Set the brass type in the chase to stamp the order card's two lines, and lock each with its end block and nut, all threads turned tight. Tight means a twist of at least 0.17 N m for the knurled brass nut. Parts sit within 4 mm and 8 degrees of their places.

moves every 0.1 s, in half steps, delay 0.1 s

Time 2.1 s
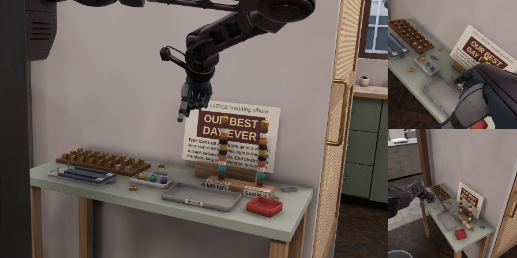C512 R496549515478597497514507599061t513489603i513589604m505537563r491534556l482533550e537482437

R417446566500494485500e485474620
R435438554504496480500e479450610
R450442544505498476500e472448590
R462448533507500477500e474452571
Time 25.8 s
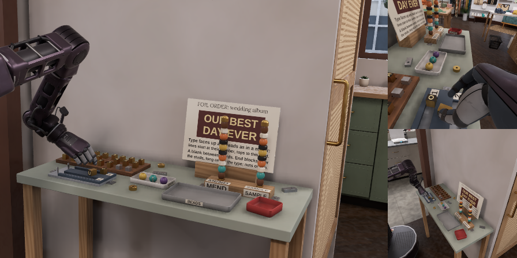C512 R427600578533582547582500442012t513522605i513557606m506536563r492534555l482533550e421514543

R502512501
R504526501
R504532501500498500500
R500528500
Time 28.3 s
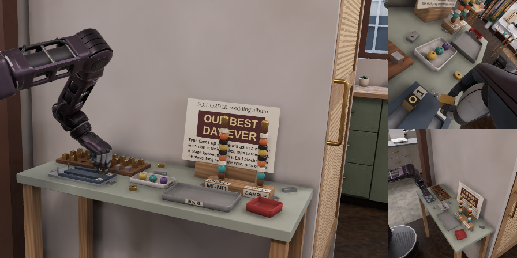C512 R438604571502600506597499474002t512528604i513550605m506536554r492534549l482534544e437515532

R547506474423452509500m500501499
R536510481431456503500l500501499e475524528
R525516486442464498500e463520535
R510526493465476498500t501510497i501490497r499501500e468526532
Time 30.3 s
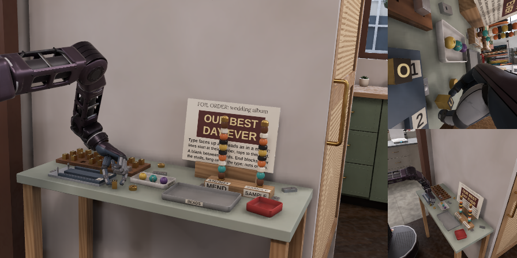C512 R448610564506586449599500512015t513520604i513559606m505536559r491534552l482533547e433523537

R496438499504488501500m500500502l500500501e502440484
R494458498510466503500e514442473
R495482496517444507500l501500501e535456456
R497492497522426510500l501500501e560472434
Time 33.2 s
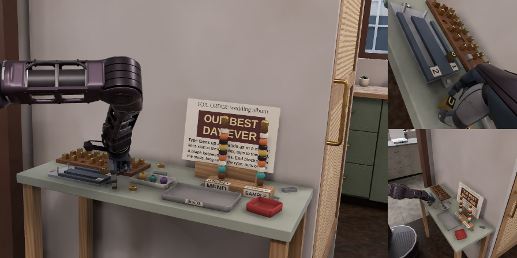C512 R448611563500600500489500599015t513520604i513559606m505536562r491534555l482533549e464528488

Ri500494500
Rt500499500i500497499
Rt500505499i501492498
Rt501512496i502486495m500500498r500500498l501500498
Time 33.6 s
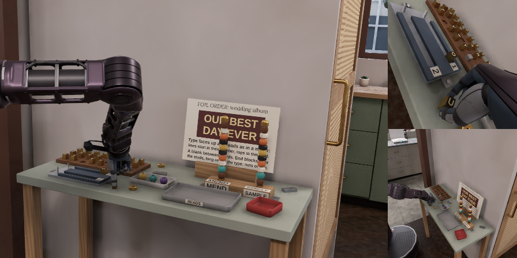C512 R448611563500600500489500599009t513523604i513553605m505536562r491534555l482533549e464528488

Rt502518494i503483493m500500497
Ri503484494r500500497
Rm500500497l500500498
Rr500500498
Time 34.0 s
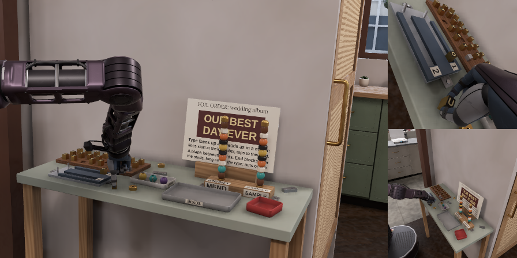C512 R448611563500600500489500599006t513525604i513550605m505537559r491534553l482533548e464528488

R498486499m500500497r500500498l500500498
R498464499
R488448513500510500500t502515495i502485494m500500497r500500498l501501498
R469446537499524502500t502514496r500500498
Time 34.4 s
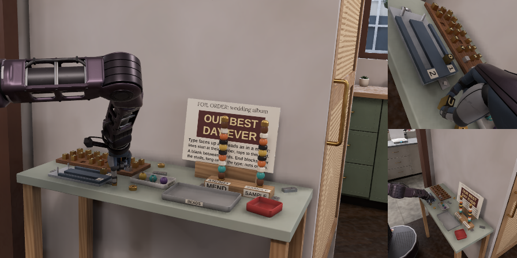C512 R448607563500600500489500599006t513526604i514551605m505537556r492533551l482533545e463526487

R450458565500540500500t501513496i501486495m500500498r500501498l500501498
R433470591500552500500m500501498r500501498
R431488597501556498500i502487495e469528610
R439506583500552500500t501512497i502488496r500501499l500501499
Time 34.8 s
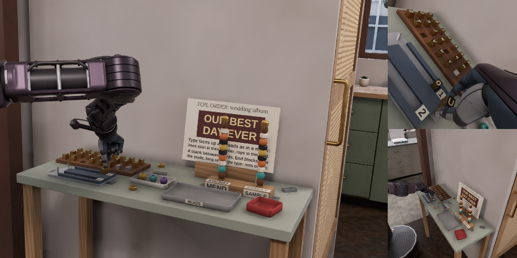C512 R439599577500600500517500599006t513525604i513551605m505537553r492534548l482535543e462527495

R461522551501538498500r500501499
R484532520
R499530502t502511497i502489496r500501499
hold
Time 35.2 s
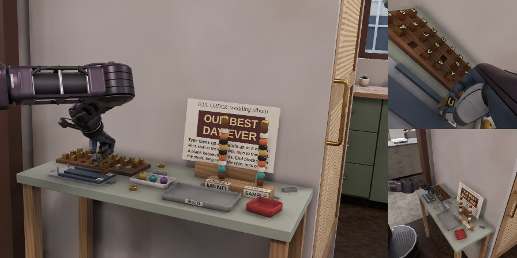C512 R432604586500600500538500593007t513525604i513551605m505538553r492535547l482535543e456533510

Rt501510497i501490497
Rt500509497i501491497
Rt500510497
R496500501t501509498
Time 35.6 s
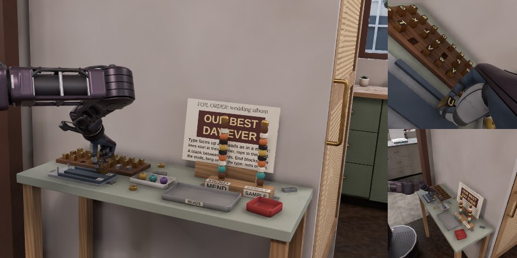C512 R433605585500600500538500593007t513525604i513551605m505538553r492536547l482535542e457534510

R498504501t501511497i502489496
R497508503i502488496
R498512501i502489496
R498514501
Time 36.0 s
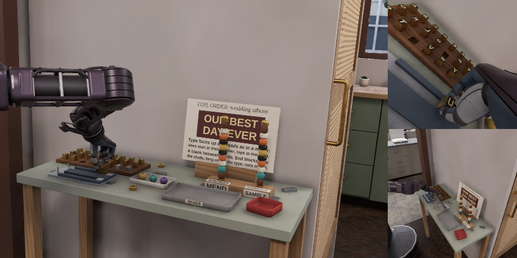C512 R433606586500600500538500593007t513525604i513551605m505538553r492536547l482535542e456535510

R502512499
R502508499
R502504499t501513496i502488496
hold
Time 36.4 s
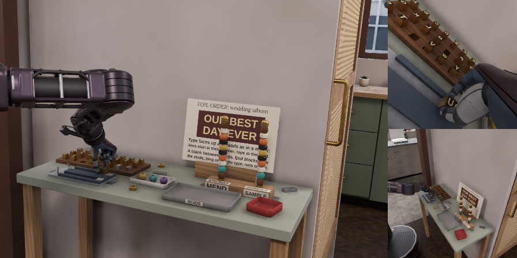C512 R433608586500600500537500593007t513525604i513551605m505538553r492536547l482535542e456537510

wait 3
Rt501506498i501494498
Rt500499500i500499500
Rt500498500i500502500
Rt500496500i500505500
hold
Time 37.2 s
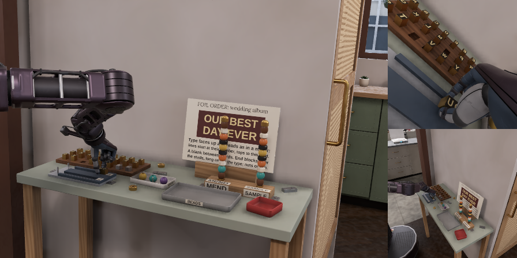C512 R434609586500600500538500593009t513523604i514551605m505538553r492536547l482535542e456537510

Rt500498500
Rt500501500
Rt500501500
R498490499
R498472499i499501500
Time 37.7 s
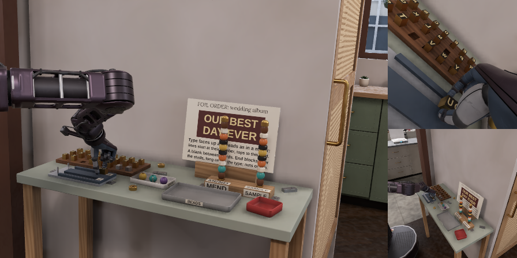C512 R434609586500600500538500593013t513521604i514555605m505538553r492536547l482535542e456537510

R508456500500504500500i500502500m500499503r500500501l500499502
R524452503500512500500i499502500m500499506r500499503l500499503
R548458505500518500500t499499500m500499506r500497504l501498505
R571466508500524500500m500500505r500499505l500499502
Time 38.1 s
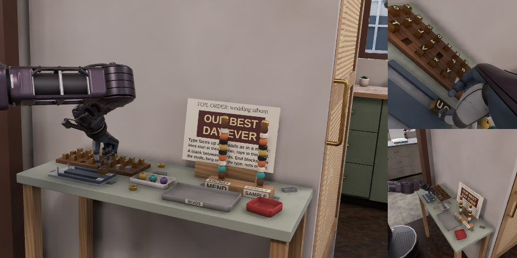C512 R436602586500600500541500591013t513521604i513557605m505537556r492535548l482535544e457532509

R573484508500524500500m500500504l501498503
R560504507500522500500m500500502r500500502
R534516503500516500500m500500502r500500502l501499502
R514512502
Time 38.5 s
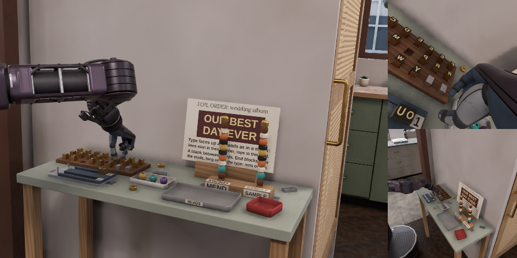C512 R449598587499600500554500584014t512521604i513558605m505536561r492534553l482532548e458531507

Rr500500502l500500501
R498500499
hold
Rl500501501 B501500501
B505495510
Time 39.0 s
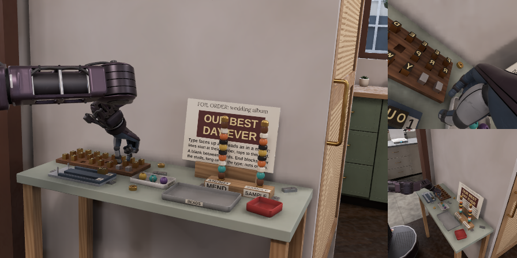C512 R451600587500600500557500582014t512521604i513558605m505536562r492534555l482532549e458532507

B514487528
B523479546
B529474557
B529474557
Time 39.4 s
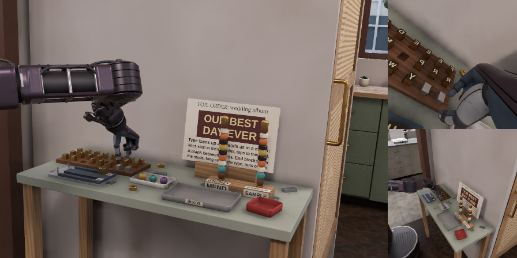C512 R450599594500600500551500586014t512521604i513558605m505536562r492534555l482533550e463532516

B525478549
B517485532
R490494497501500498500 B507493514
hold
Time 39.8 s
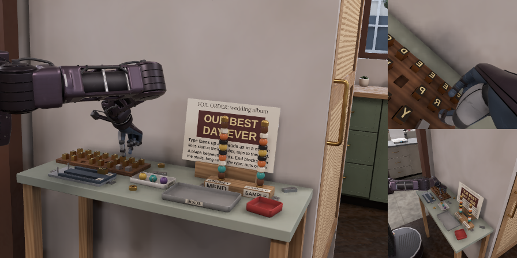C512 R450601610499600500539500592014t512521604i513558605m505536562r492534555l482533550e472532533

hold
hold
hold
hold
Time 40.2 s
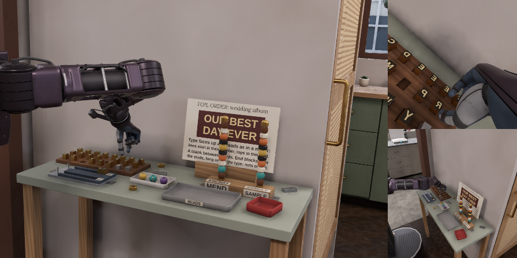C512 R449600610500600500538500592014t512521604i513558605m505536562r492534555l482533550e472532533

hold
hold
R493516502
R493532504500502500500
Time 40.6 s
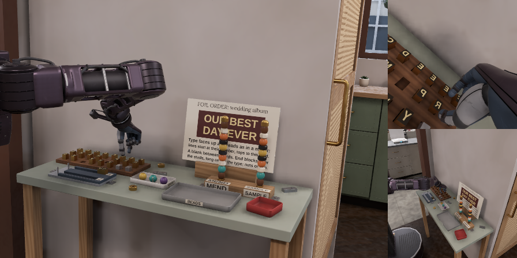C512 R449600610500600500539500592014t512521604i513558605m505536562r492534555l482533550e472532533

R493538504
R498528501
R498524499
R498520499
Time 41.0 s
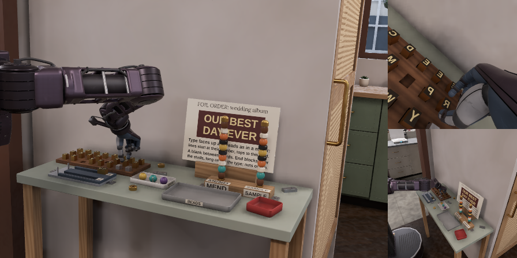C512 R449606611500600500539500592014t512521604i513558605m505536562r492534555l482533550e471536535

R496514499
hold
hold
hold
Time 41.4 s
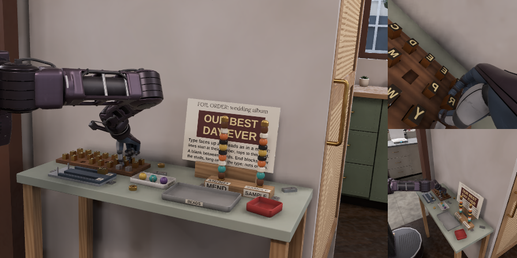C512 R448609610500600500539500592014t512521604i513558605m505536562r492534555l482533550e471538535

Rt500504500i500496500
hold
Rt500504500i500496500
hold
Rt501504499i501495499l500500499
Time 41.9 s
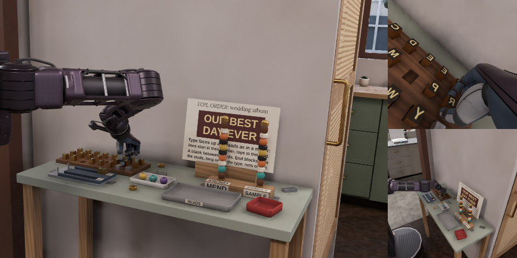C512 R448609610500600500539500592009t513524604i513555605m505536562r492534555l482533550e471538535

Rt501511497i502489497m500500498r500500498l500500498
Rt502517495i503483494m500500497
Rt501516495r500500497l501500498
Rt501516495i502484494m500500497l501500498
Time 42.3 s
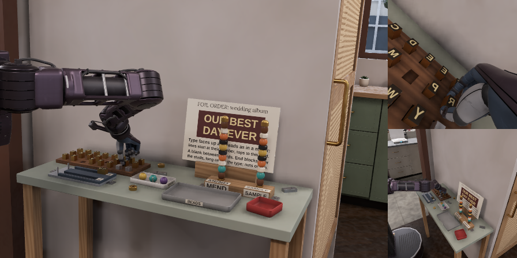C512 R449609610500600500539500592005t513526604i514552605m506536560r492534554l482533549e471538535

Rm500500497r500500498
R498486501r500500498l500500498
R498464499t502516494m500500497r500500498l500500498
R490448491
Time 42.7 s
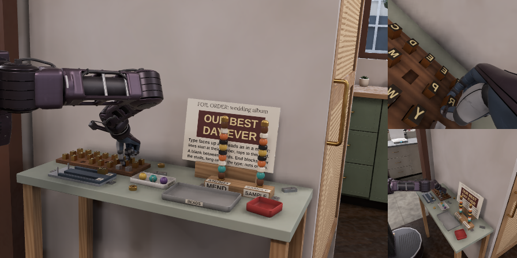C512 R448609611500600500539500592005t512527604i513552605m506536557r492534551l483533546e471537535

R476452475m500500497r500500498l500500498
R459462453
R442474434
R432486425m500501499r500501499l500501499
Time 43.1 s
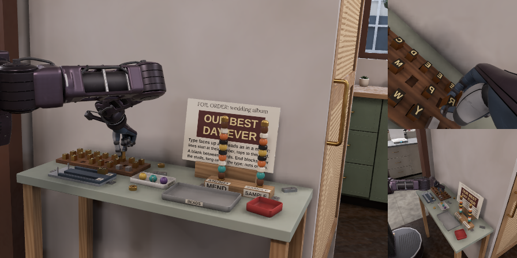C512 R445600606500600500539500592005t513527604i513552605m506536554r492533549l482533544e473532532

R429496422
R437506430498498499500
R451516445r499501499l500501499e493504509
R469526464e490496514
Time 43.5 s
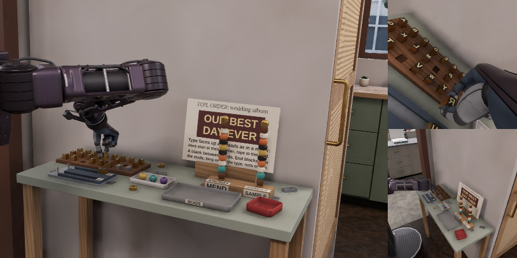C512 R432598592500600501539499592005t513527604i513552605m506537553r492534548l482534543e474532531

R488532482e493496510
R498528493
R501516498r500501499
hold
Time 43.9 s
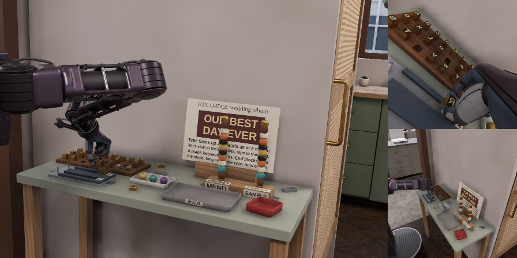C512 R429604587500600500539500592005t513527604i513552605m506537553r491535547l482535543e473532533

hold
hold
hold
R498506499
R498512499
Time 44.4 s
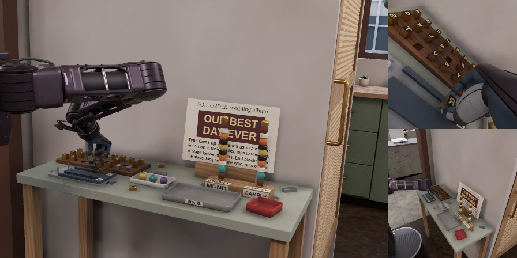C512 R429605587500600500539500592005t513527604i513552605m506537553r491536547l482535542e473533533

R500516500
R500516500
R502512499
R502508499
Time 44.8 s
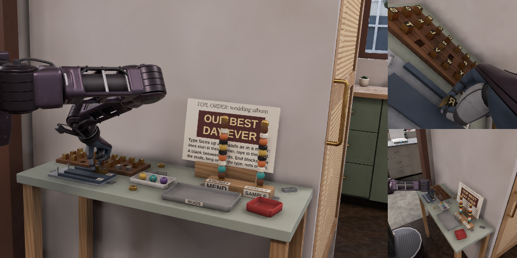C512 R429608587500600500539500592005t513527604i513552605m506537553r491536547l482535542e473535533

hold
hold
Rt501512496i502488496
Rt501504499i501496499
Rt500499500i500501500
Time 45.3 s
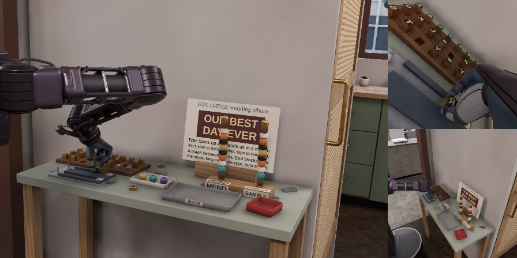C512 R430609587500600500538500592006t513527604i513552605m506537553r491536547l482535542e473535532

Rt500497500i500503500
Rt500497500i500504500
hold
R498500499
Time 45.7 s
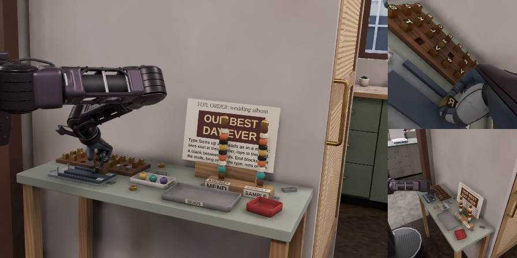C512 R430609587500600500539500592010t513524604i513554605m506537553r491536547l482535542e473535532

hold
R498498499i499502500
R498482499
R501464502
R514456516t500499500m500499504r500498502l500499501
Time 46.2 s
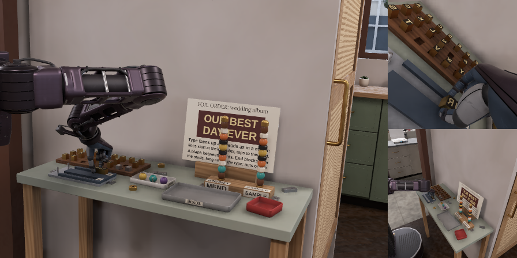C512 R430608587500600500539500592012t513523604i513557605m506537553r491536547l482535542e473535532

R532462534m500499506r500498505l500498504
R553476555m500499507r500499504l500499503
R563490564t500499500m500500502r500500503l501499505
R557510556m500500502r500501503
